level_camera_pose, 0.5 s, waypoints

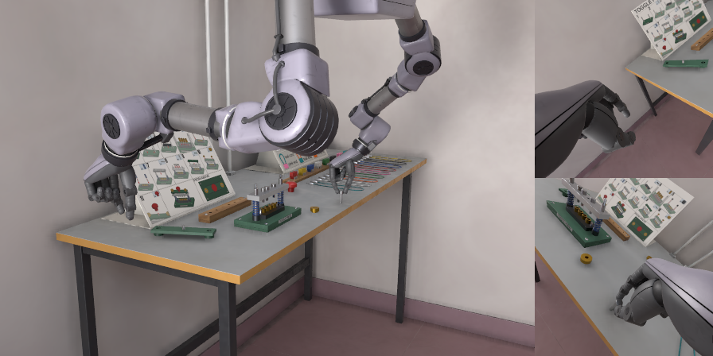R 234 451 1761, -2 100 -9, -98 0 18, 2, tips 14 33 124, 21 56 126, 5 44 68, -11 40 60, -27 38 54. L -284 315 1067, 10 99 10, 71 0 -70, 15, tips 15 -25 124, 22 -67 126, 5 -44 74, -11 -40 66, -27 -38 59. Base. Camera 496, 0 23 97, 100 0 0
R558613690498600491402500518002t500500500i500500500m500500500r500500500l500500500 L429579517510599510571500430015t500500500i500500500m500500500r500500500l500500500 B500500500

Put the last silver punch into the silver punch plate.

R558609690498600491402500518001t502508498i499492497m500501497r500502498l500501498
